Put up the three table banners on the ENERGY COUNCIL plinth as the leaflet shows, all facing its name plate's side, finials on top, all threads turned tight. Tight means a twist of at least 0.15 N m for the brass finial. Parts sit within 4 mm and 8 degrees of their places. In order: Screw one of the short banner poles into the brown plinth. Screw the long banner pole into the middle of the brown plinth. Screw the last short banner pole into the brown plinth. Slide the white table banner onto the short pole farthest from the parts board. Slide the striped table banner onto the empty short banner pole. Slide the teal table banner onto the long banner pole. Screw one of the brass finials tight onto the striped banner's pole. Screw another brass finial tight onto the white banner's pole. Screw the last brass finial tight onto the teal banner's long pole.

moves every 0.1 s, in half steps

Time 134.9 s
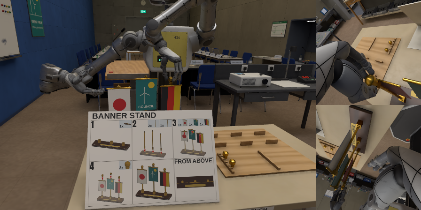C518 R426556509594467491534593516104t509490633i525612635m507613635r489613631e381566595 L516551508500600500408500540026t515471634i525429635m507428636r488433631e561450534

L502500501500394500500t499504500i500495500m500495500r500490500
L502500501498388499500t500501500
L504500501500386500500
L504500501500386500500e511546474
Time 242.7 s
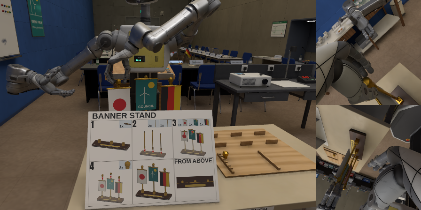C518 R390556502594467492534593516104t509490633i525612635m507613635r489613631e346566587 L457552493500600500600500497032t515473634i525426635m507425635r488425631e555467518

hold
L502496501500502500500
L502494499500504500500t500499500i500502500m500502500r500502500
L502496499500504500500t501496500i500505500m500505500r500505500
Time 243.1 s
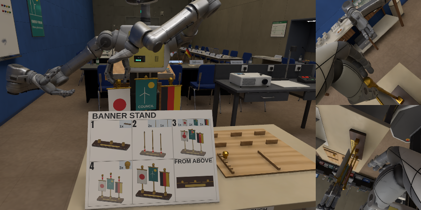C518 R390556502594467492534593516104t509490633i525612635m507613635r489613631e346566587 L457551492500600500600500495030t515473634i525427635m507426635r488426631e555467518

L502498501499504502500i500505500m500505500r500505500
L503498503500504500500t501496500i500505500m500505500r500505500
L503498503500504500500t501497500i500505500m500505500r500505500
L503498505500504500500t500497500i500505500m500505500r500505500
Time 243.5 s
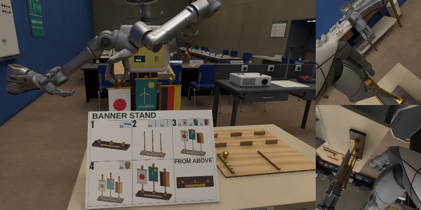C518 R390556502594467492534593516104t509490633i525612635m507613635r489613631e346566587 L457551492500600500600500493020t515469634i525433636m507432636r488433631e555468518

L502498507500504500500t500501500i500506500m500501500r500505500
L502498507500504500500i500506500r500505500
L502500507500504500500t500501500i500506500m500499499r500505500
L502500507500504500500i500506500r500505500
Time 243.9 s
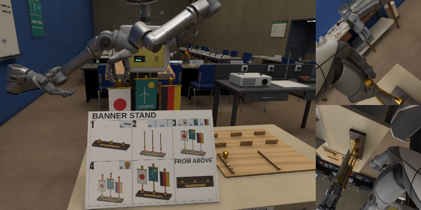C518 R390556502594467492534593516104t509490633i525612635m507613635r489613631e346566587 L457552493500600500599500490018t515470634i525440636m507432635r488439632e556469518

L502498507500504500500t500499500m500501500
L502496507500504500500t501485497i498507497m500505499
L502498507500504500500t503471490i497513493m500510497r500502500
Lt500498500i500501500m500501500r500503500
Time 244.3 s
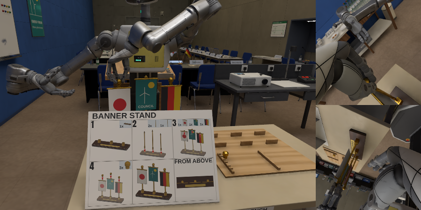C518 R390556502594467492534593516104t509490633i525612635m507613635r489613631e346566587 L457551494500600500599500487005t517462633i523449633m507432636r488441632e556469518

Lt500490497i500504499m499507497r501506498
Lt501478491i498510496m499511495r501508496
Lt503471488i497514493m499512495
L501498502499504502500t501480492i499507496m500509496r500506497
